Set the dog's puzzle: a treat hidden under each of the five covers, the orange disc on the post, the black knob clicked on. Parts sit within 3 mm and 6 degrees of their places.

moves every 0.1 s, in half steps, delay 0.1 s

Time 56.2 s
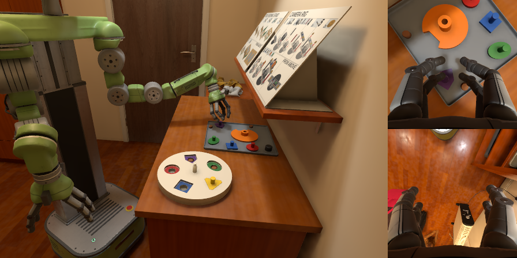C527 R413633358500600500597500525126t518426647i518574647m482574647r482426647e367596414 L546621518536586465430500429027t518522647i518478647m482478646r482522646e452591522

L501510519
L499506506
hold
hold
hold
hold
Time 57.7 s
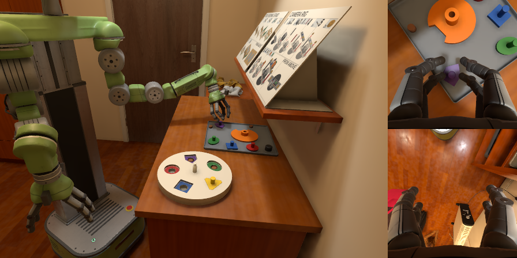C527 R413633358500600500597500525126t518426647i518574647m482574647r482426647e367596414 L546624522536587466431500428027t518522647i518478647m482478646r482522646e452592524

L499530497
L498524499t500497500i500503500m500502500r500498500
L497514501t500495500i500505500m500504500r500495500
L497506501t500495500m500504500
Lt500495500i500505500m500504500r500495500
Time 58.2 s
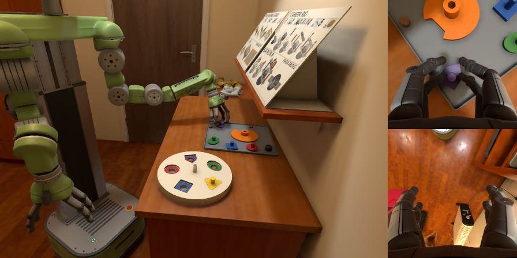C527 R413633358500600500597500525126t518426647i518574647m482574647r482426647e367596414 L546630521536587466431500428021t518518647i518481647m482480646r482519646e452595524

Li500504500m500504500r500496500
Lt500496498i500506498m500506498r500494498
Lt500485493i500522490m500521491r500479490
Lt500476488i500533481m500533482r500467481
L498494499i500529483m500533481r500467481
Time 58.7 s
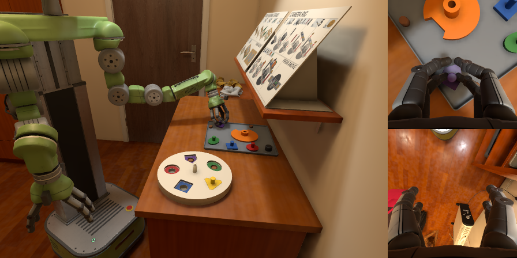C527 R413633358500600500597500525126t518426647i518574647m482574647r482426647e367596414 L546631521536587466431500428000t518507643i518495642m482486645r482513645e451595524

L496476495t500508504i500490505m500499502r500502502e504496500
L492458486t500509504i500489505e500490496
L480452462i500489504r500502502e490490485
L468454433500502500500t500504501e479496472
Re501506498 L459468416i500498500
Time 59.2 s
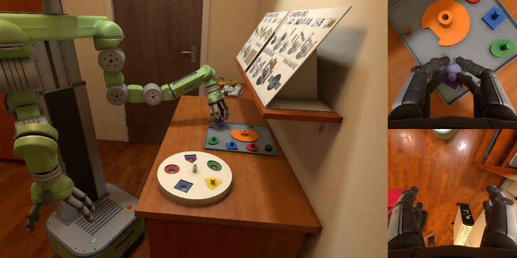C527 R413633358500600500597500525126t518426647i518574647m482574647r482426647e367596414 L544622515536587466431500428012t518514647i518486646m482485647r482515647e450593522

L457482408500504500500r500499500
L456490405
L456494405497504501500t500499500i500501500r500498499
L456498405497504501500m500501499
L456500405499504502500m500502499r500498499
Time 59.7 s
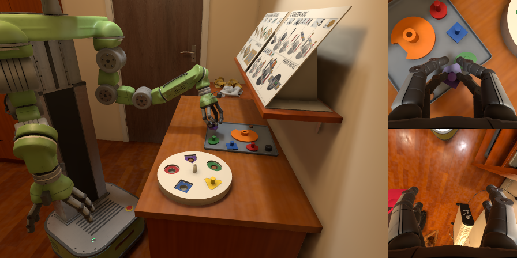C527 R413633358500600500597500525126t518426647i518574647m482574647r482426647e367596414 L532619490536586465429501430013t518514647i518486646m482485647r482515647e440596513

L456498405499504502500
L456498405500504500500r500498499
L455500407500504500500
L455498407497504501500
L455498407497504501500m500503499r500498499
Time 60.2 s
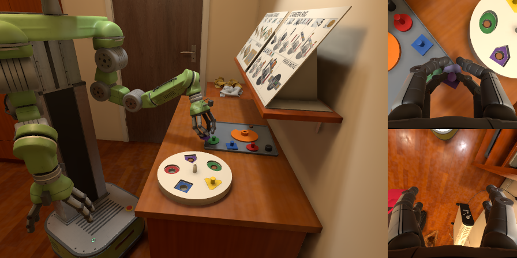C527 R413633358500600500597500525126t518426647i518574647m482574647r482426647e367596414 L520618463534587464427501432012t518514647i518486646m482485647r482515647e432597506

L455500407
L457500408500504500500
L458502411m500503499
L465504426r500497499
L473506444497502501500
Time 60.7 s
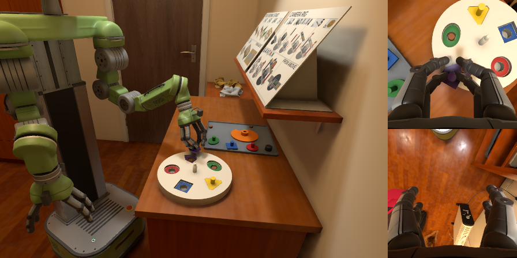C527 R412633358500600500597500525126t518426647i518574647m482574647r482426647e367596414 L508619438533587463425501434011t518514647i518486646m482485647r482515647e429597500

L483510468m500503499
L492514486
Lm500504499
hold
L499498502
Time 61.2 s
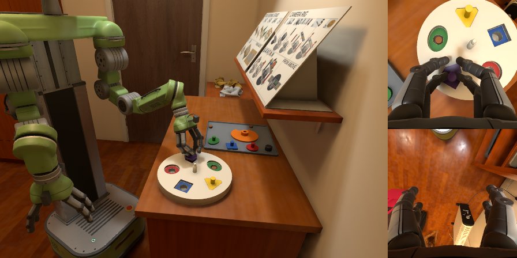C527 R412633358500600500597500525126t518426647i518574647m482574647r482426647e367596414 L505622432533587462425500434011t518514647i518486646m482486647r482515647e428598497

Lr500496499
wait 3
L500500504
hold
Lr500496499
hold
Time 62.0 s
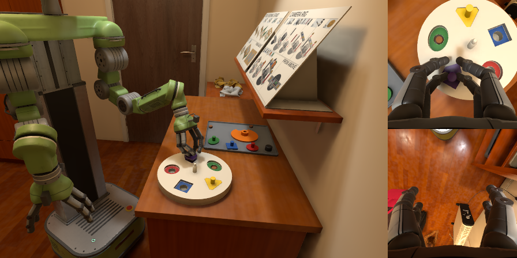C527 R412633358500600500597500525126t518426647i518574647m482574647r482426647e367596414 L506622432533587462424500434011t518514647i518486646m482486647r482515647e428598498

hold
hold
Lr500495499
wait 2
Lm500504498
L497502501500506500500
L496506500500510500500m500505498r500496498
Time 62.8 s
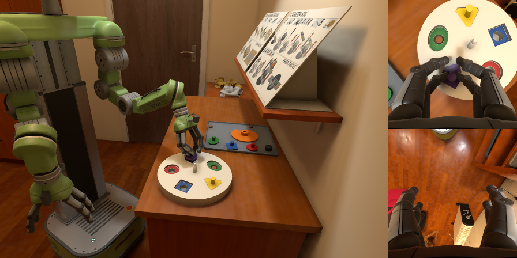C527 R412633358500600500597500525126t518426647i518574647m482574647r482426647e367596414 L506622432533587462424500434011t518514647i518486646m482485647r482514647e428598498

Re501498498 L497506501e504514497
L499506502e504516497
L499508502e503510499
L500508500m500505499
L499512502
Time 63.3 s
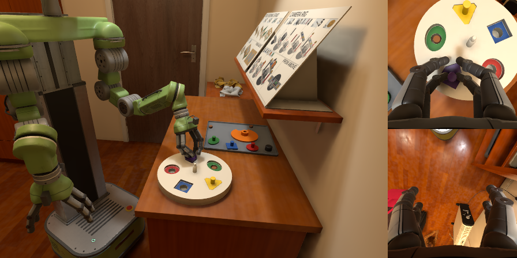C527 R412633358500600500597500525126t518426647i518574647m482574647r482426647e367596414 L505624432531587461422500438011t518514647i518486646m482486646r482514647e428600497

L499510502
L499506502
Lr500495498
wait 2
L499500502t500506500i500494500m500498499r500501498
L499498502t500511500i500489500m500492499r500507498
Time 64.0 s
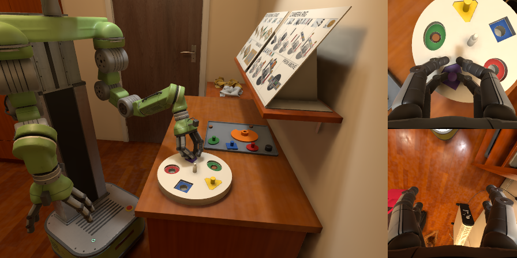C527 R412633358500600500597500525126t518426647i518574647m482574647r482426647e367596414 L505626432531587461422500438011t518514647i518486646m482486647r482514647e428601498

Lm500490499r500509499
L499494502t500501500i500498500m500495500r500504500
L502476505t500499500i500500501m500497501r500503501
L508460514i500501500r500501501
L531456535499494497500r500501501
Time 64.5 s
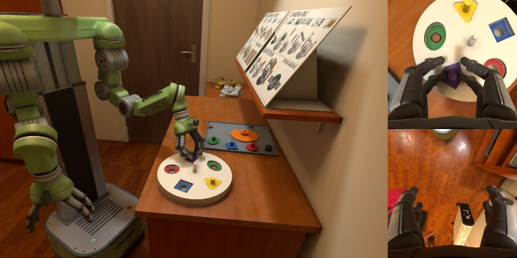C527 R413633358500600500597500525126t518426647i518574647m482574647r482426647e367596414 L506624432531587461422500438027t518522647i518478647m482478646r482521645e428600498

L553460557499486497500r500500501
L566474570498480499500
L571484575498476499500
L569494579497474496500
L565498581498474495500
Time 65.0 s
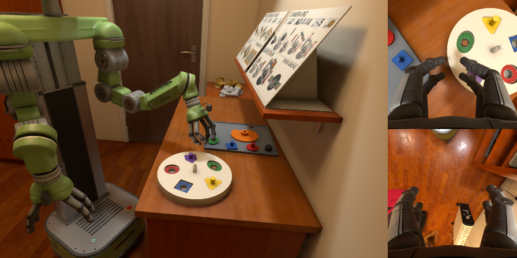C527 R413633358500600500597500525126t518426647i518574647m482574647r482426647e367596414 L520616447537586464431499428028t518522647i518478646m482478647r482522647e435596499

L558498586498472495500
Re501498498 L548498592499470497500e513508518
L536498597497470496500e505510521
L522498601498470495500e494510524
L507498604500470496500e484510525
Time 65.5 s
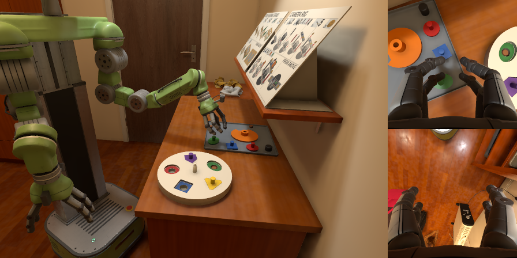C527 R413633358500600500597500525126t518426647i518574647m482574647r482426647e367596414 L536615472548584473452499412028t518522647i518478646m482478647r482522647e439597505

L498498604500472496500e480510523
L491500604500474496500
L485504603500474496500
L481512601501476498500
L482520595501480498500
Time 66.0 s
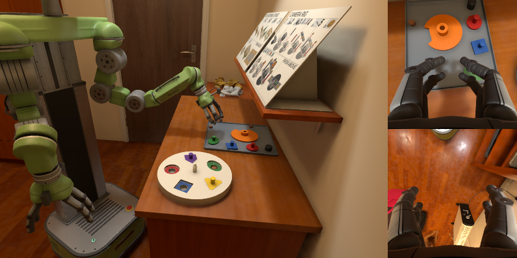C527 R413633358500600500597500525126t518426647i518574647m482574647r482426647e367596414 L536616501556581486477500403028t518522647i518478646m482478647r482522647e432600511

L488528573501486498500
L490536547501490498500
L495532522
L496524507
L499510502
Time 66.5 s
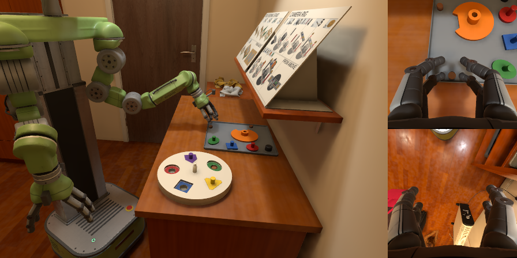C527 R413633358500600500597500525126t518426647i518574647m482574647r482426647e367596414 L533624518559581493489500401028t518522647i518478646m482478647r482522647e426604514

hold
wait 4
L498500499
hold
hold
L497498501
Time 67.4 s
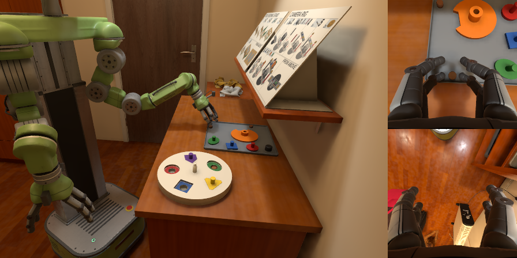C527 R413633358500600500597500525126t518426647i518574647m482574647r482426647e367596414 L533625518559581493489500401028t518522647i518478646m482478647r482522647e426605514

hold
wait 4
L501514498
L504530497
L503534499
L500528500t500497500i500502500m500503500r500497500
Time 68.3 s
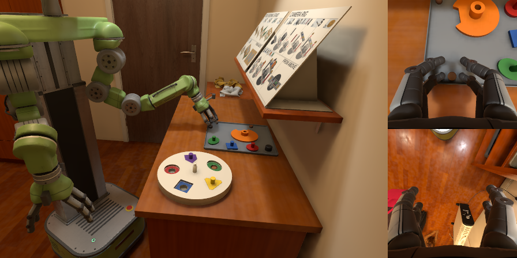C527 R413633358500600500597500525126t518426647i518574647m482574647r482426647e367596414 L533630518558581493489500401028t518522647i518478646m482478647r482522647e425606514

L497514501t500495500i500505500m500505500r500495500
L497502501t500495500m500505500r500495500
Lt500495500i500505500m500505500r500495500
Lt500499500i500501500m500501500r500499500
Lt500497498i500505498m500506498r500494498
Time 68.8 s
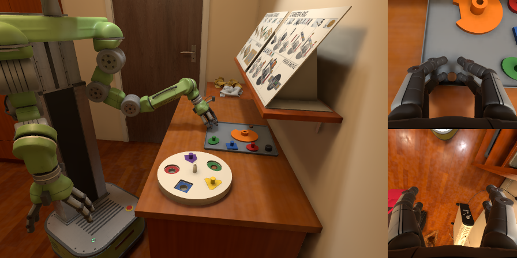C527 R412633358500600500597500525126t518426647i518574647m482574647r482426647e367596414 L533632518559581493489500401016t518516647i518483646m482482647r482518647e424607514

L500498500t500494497i500509496m500511496r500489496
L501482494t500491496i500513495m500515494r500485494
L504464480500502500500
L513462448500508500500
L522468418500512500500t500499500i500502499
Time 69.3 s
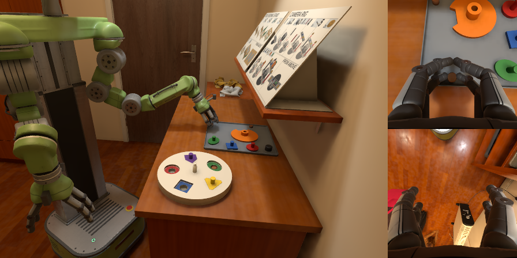C527 R413633358500600500597500525126t518426647i518574647m482574647r482426647e367596414 L535627514559581493487500401000t518508643i518494642m482484646r482516646e426605514

L525480404500516500500t500502501i500498501m500509497r500491497
L525486400500518500500t500506502i500492503m500503499r500497499
L526492398498520499500t500504501i500494502m500505498r500495498
L526496398498522499500t500498499i500502499m500511496r500489496
L525496400498522499500t500494498i500507497m500514495r500486495
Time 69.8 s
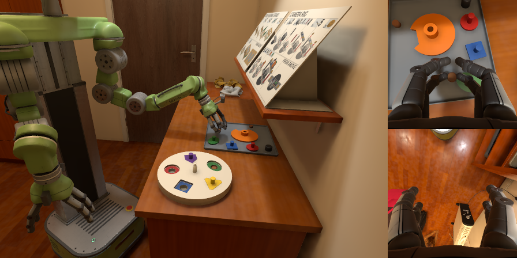C527 R413633358500600500597500525126t518426647i518574647m482574647r482426647e367596414 L542624487556581484471500404007t518512644i518489644m482483646r482516646e435602509

Re500498500 L525494400498524499500e544492469
L522496398498524499500
L517496398500526500500t500499500
L508496397500526500500t500505502i500493503m500504499r500496499
L500494395498526499500t500506502i500492503m500503499r500497499
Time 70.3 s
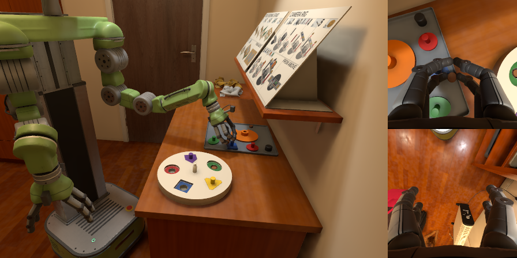C527 R413633358500600500597500525126t518426647i518574647m482574647r482426647e367596414 L548623458551581472451501413000t518508643i518494642m482484646r482516646e446598500

L490496397498526499500t500504501i500495502m500505498r500495498
L482496399498526499500t500497499i500504498m500512496r500489496
L470496401498526499500t500494498i500509497m500514495r500486495
L459494405498526499500i500508497
L445496413500524500500
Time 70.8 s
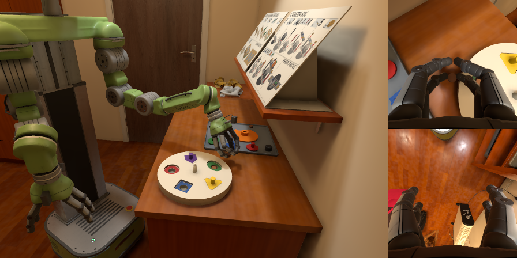C527 R413633358500600500597500525126t518426647i518574647m482574647r482426647e367596414 L543622429542581460431500428000t518508643i518494643m482484646r482516646e451594490

L437494420500524500500i500502499r500487495
L427496426498524499500t500505502i500493503m500504499r500496499
L421496432497524501500t500506502i500492503m500503499r500497499
L416496436499522502500t500503501i500495501m500505498r500495498
L414496437500520500500t500497499i500504498m500512496r500489496e473510483
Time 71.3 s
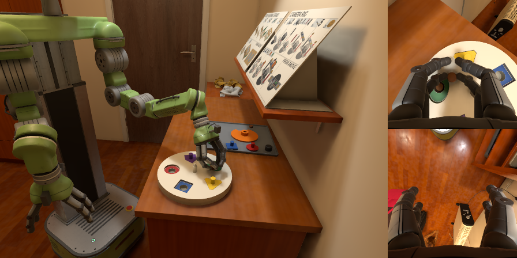C527 R412633358500600500597500525126t518426647i518574647m482574647r482426647e367596414 L523621407533581451417500445007t518513645i518489645m482483646r482516646e446594484

L414498440500518500500t500494498i500508497m500514495r500486495e472510485
L420498443499518502500t500495498i500507497e474504486
L431500451499514502500e480502487
L448502462500510500500i500502499r500487495e485504490
L467506477t500502501i500498501m500509497r500491497e490506492
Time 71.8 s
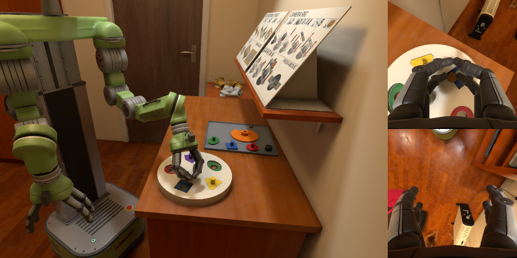C527 R412633357500600500597500525126t518426647i518574647m482574647r482426647e367596414 L502621392525581447409501458000t518508643i518494642m482484646r482515646e438596479

L484510491499502502500t500506502i500492503m500503499r500498499
L494506499t500504501i500494502m500505498r500495498
L499502502t500498499i500502499m500511496r500489496
Lt500494498i500507497m500514495r500486495
Lt500495498
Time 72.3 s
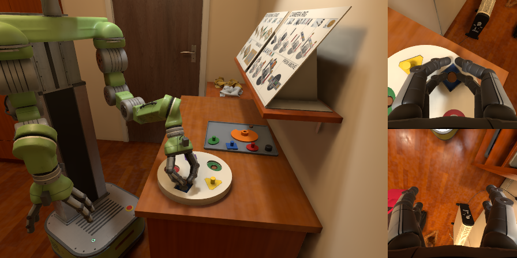C527 R412633358500600500597500525126t518426647i518574647m482574647r482426647e367596414 L499623389524581446409500460003t518510644i518491643m482483646r482516646e436597479

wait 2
Lt500502501i500498501m500509497r500491497
L500498504t500506502i500492503m500503499r500497499
Lt500504502i500495503m500505499r500495499
Lt500499499i500502499m500511496r500489496
Lt500495498i500508497m500514495r500486495
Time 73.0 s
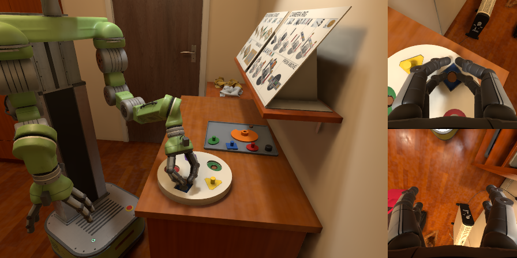C527 R412633358500600500597500525126t518426647i518574647m482574647r482426647e367596414 L499623390524581446409500460007t518512645i518489645m482483646r482516646e436597479

Lt500495498i500507497
Lr500487495
hold
Lt500505502i500493503m500504499r500496499
Lt500506502i500492503m500503499r500497499
Lt500503501i500495502m500505498r500495498
Lt500497499i500504498m500512496r500489496
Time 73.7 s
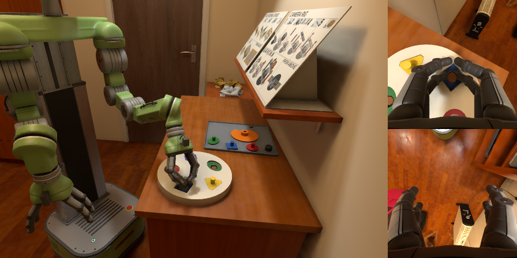C527 R412633357500600500597500525126t518426647i518574647m482574647r482426647e367596414 L499623390524581446409500460005t518512645i518490644m482483646r482516646e436597479

Lt500494498i500508497m500514495r500486495
L497504501i500507497m500514495
L497512501r500487495
L496514503t500500499i500501500m500512496r500489496
Lt500505501i500494502m500505498r500496498
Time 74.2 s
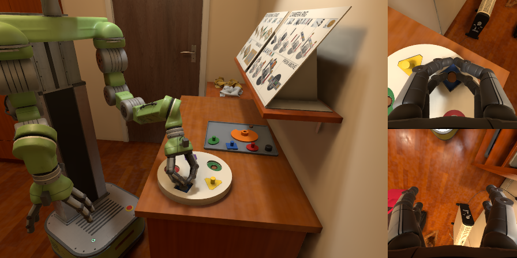C527 R412633357500600500597500525126t518426647i518574647m482574647r482426647e367596414 L499624389524581446409500460000t518508643i518494642m482484646r482515646e436597479

L499500502t500511503i500486504m500497500r500504500
Lt500513504i500484504m500494501r500506501
Lt500509502m500494501r500506501
hold
Li500498500m500499500r500502500
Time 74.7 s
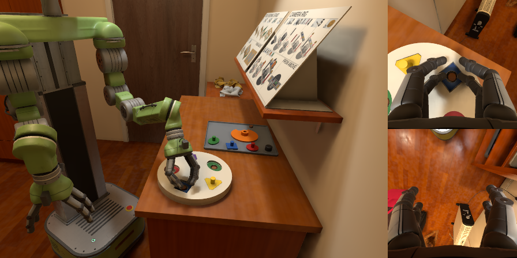C527 R412633357500600500597500525126t518426647i518574647m482574647r482426647e367596414 L499626389524581446409500460025t518521647i518480646m482479647r482521646e436598479

hold
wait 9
L510484508
L525470516498500499500
L553474533496496498500
L575484546496492498500
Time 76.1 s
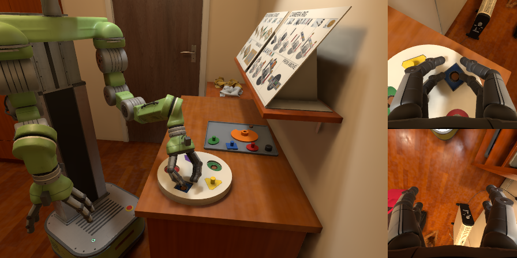C527 R412633357500600500597500525126t518426647i518574647m482574647r482426647e367596414 L501622391524581446409500459027t518522646i518478646m482478647r482522647e437597479

L588490552496492498500
L590496556495492497500
L592498557495490497500
L591498554495488497500
L591500554496488495500
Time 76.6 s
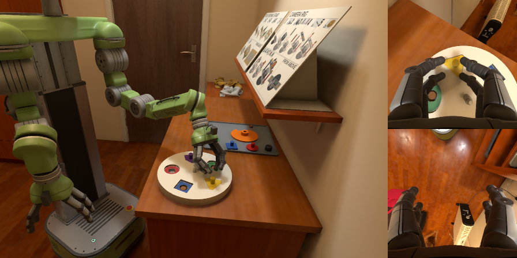C527 R413633358500600500597500525126t518426647i518574647m482574647r482426647e367596414 L525620404529578445412499453028t518522646i518478646m482478647r482522647e447594483

L588500555494488494500
L587498557494486494500
L587498559494486494500
L585498562494486494500
L581500565494486494500
